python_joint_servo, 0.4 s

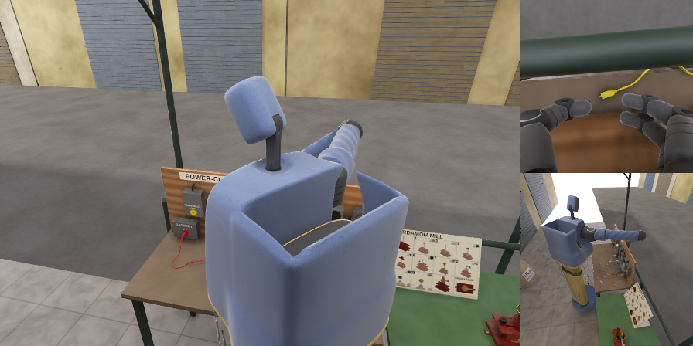R joints 94 63 -131 105 -53 -6 -83, 609 -496 67, -2 3 -100, -85 -53 0, 44, tips 0 -34 158, 15 32 160, -15 32 160. Torso joints 910. Base. Camera -523 465 1197, 71 -53 -46, -60 -80 -1
arm.servo_j([1.633, 1.093, -2.285, 1.836, -0.922, -0.105, -1.442])
arm.gripper.move(0.044)
arm.move_thumb(0.000, -0.034, 0.158)
arm.move_index(0.015, 0.032, 0.160)
arm.move_middle(-0.015, 0.032, 0.160)
torso.move(0.910)
base.move(0.000, 0.000, 0.000)

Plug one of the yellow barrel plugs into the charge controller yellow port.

arm.servo_j([1.458, 1.108, -2.111, 1.786, -0.947, -0.151, -1.248])
torso.move(0.911)
